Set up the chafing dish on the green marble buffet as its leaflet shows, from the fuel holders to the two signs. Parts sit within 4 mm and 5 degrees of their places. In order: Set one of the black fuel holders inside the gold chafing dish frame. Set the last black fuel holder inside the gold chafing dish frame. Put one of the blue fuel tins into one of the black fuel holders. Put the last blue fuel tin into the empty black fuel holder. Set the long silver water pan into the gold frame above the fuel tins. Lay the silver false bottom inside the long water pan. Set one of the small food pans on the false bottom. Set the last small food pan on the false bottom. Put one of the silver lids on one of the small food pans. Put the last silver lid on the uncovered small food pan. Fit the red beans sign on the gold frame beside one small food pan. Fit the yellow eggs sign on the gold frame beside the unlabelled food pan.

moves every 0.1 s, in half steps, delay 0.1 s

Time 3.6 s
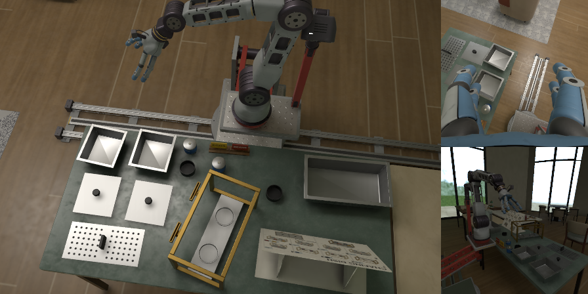C564 R423793482437577491477492597126t518426647i518574647m482574647r482426647e557734485

hold
R500498500
R500490500e501490503
R501480503e500480507
R501470503e501468513
R501464503e500460517
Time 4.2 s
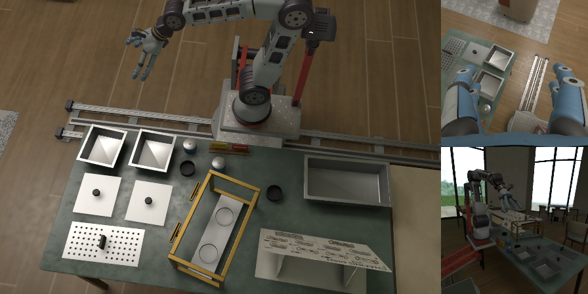C564 R423791482437577491477492597126t518426647i518574647m482574647r482426647e557732485

R501454503e500456522
R499446502e502454523
R500446500e500456524
R500452500e500456524
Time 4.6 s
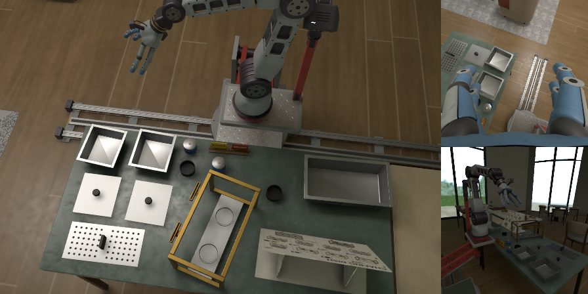C564 R423782483437577491477492597126t518426647i518574647m482574647r482426647e557724489

R502456501e499456526
R501456503e498454528
R501454503e497454529
R499454502e497454529
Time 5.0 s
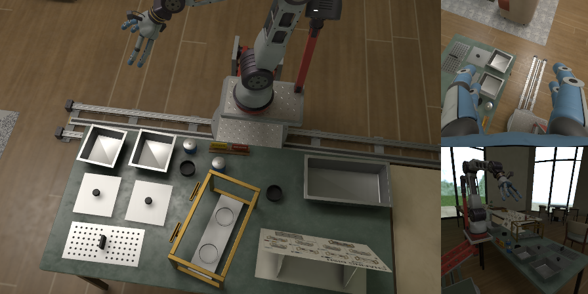C564 R424772483437577491477492597126t518426647i518574647m482574647r482426647e557715495

R500458500e496454531
R500456500e497454534
R502458501e495454535
R501456503e495454535
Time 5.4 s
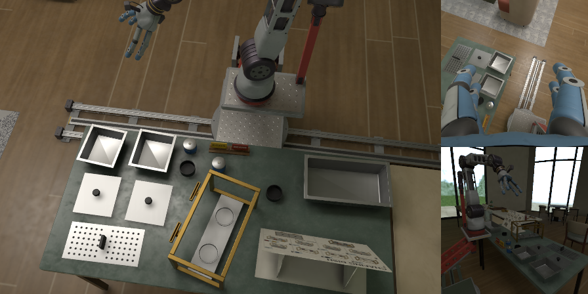C564 R423763483437577491477492597126t518426647i518574647m482574647r482426647e557705501

R500458500e493454536
R500458500e492454538
R500458500e492452538
R501456503e490452539
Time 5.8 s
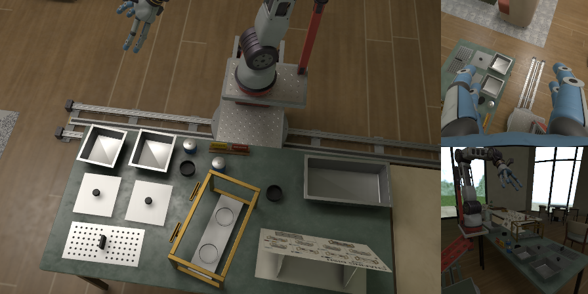C564 R423755484437577492477492597126t518426647i518574647m482574647r482426647e555696508

R500456500e489452541
R500456500e487452542
R501456498e485452543
R500456500e485452543
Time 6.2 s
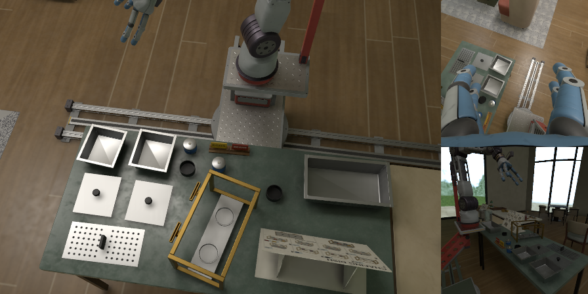C564 R423746484437577492477492597126t518426647i518574647m482574647r482426647e553686517

R500456500e483452544
R499458497e480452544
R501458496e479452546
R501462496e475452544
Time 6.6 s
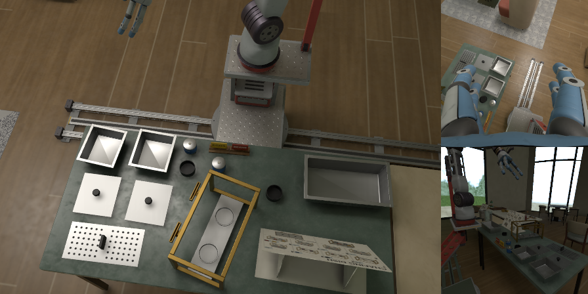C564 R423737484437577492477492597126t518426647i518574647m482574647r482426647e550677526

R499470494498500499500e473456540
R500480493e480470525
R498492492
hold
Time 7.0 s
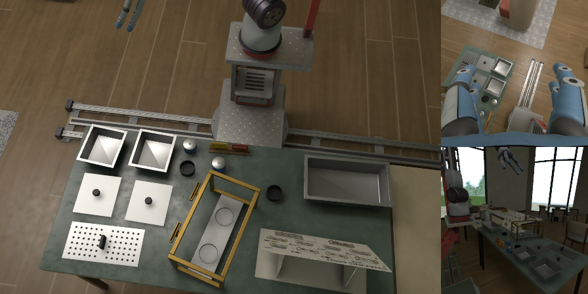C564 R423730483437577492477492597126t518426647i518574647m482574647r482426647e545668534

hold
R502498504
hold
hold
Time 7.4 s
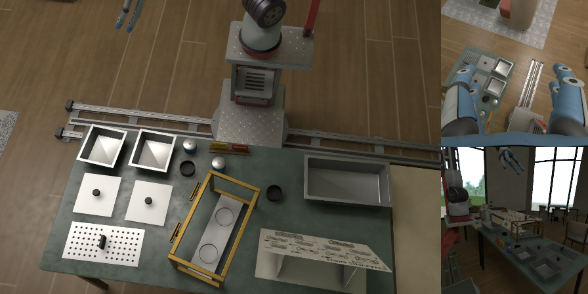C564 R423730482437577491477492597126t518426647i518574647m482574647r482426647e545668533

R516492491500498500500t500503500i500497500m500497500r500503500
R535488480501496498500t500504501i500494502m500494502r500506502
R563500468501494496500t500516504i500476505m500476505r500524505
R580522457499494494500t500501499i500499499m500499499r500501499
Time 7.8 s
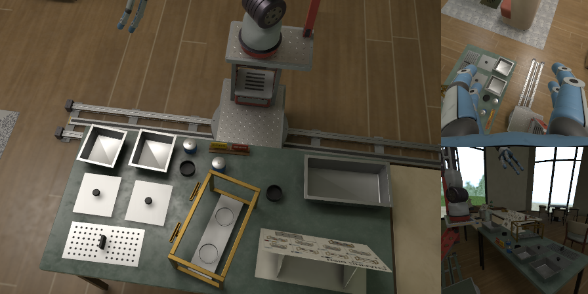C564 R426729480437577491476492597126t518429647i518571647m482571647r482429647e546668535

R592536449500492493500t500501499i500501498m500501498r500499498
R597540445500490493500t500498497i500505496m500505496r500495496
R599540446501490491500t500505499i500496498m500496498r500504498
R599540446501490491500t500508499i500492499m500492499r500508499
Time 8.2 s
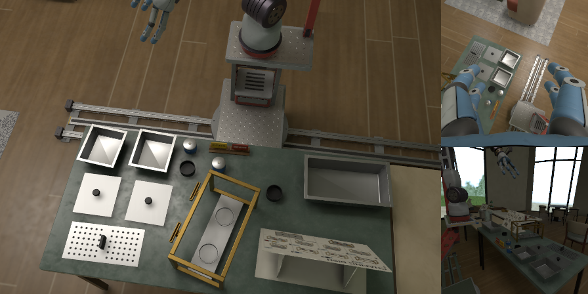C564 R444735470441580488471493595115t518434647i518565647m482565647r482435647e550669540

R597542445501488491500t500506500i500495500m500495500r500505500
R597544445501488491500t500505500i500495500m500495500r500505500
R598546448501488491500t500506500i500494500m500494500r500505500
R595550448502488489500t500508500i500493500m500493500r500507500
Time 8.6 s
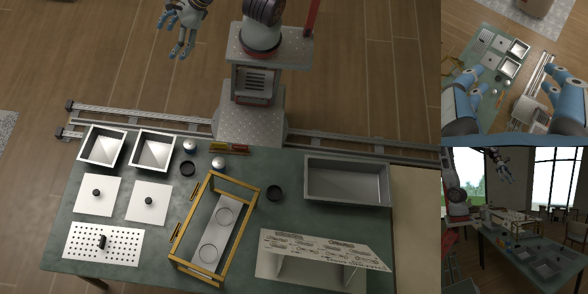C564 R464743459446582484463493593100t518442646i518558647m482558647r482442647e549669545

R593552447502486489500t500509500
R592556446502486489500t500508500i500494500m500495500r500505500
R592556449502486489500i500495500m500495500r500505500
R591560450502486489500t500499500i500495500m500495500r500505500
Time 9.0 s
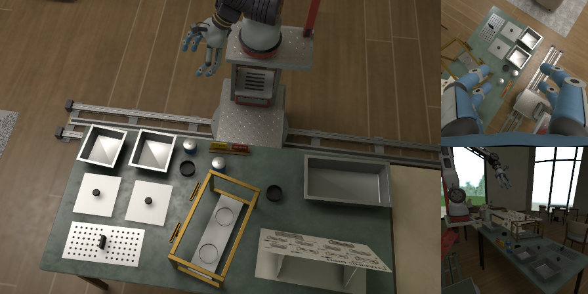C564 R483754448452586481455494589083t518452646i518551646m482551646r482449646e544669544

R590562449502486489500t500499500
R588564448502486489500t500501500
R587566450502486489500t500504500i500491500m500491500r500508500
R586568452504486491500t500499500i500499500m500499500r500501500
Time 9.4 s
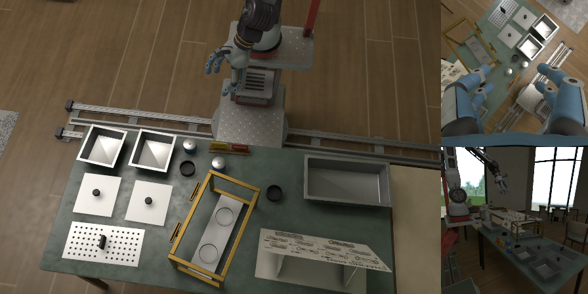C564 R502766437459589479447495584078t518453646i518546646m482546646r482453646e540668534

R583570452504486491500t500500501i500501500m500501500r500499500
R583572452505486489500t500499500i500504500
R582574454505488489500t500501500
R582574454504488491500
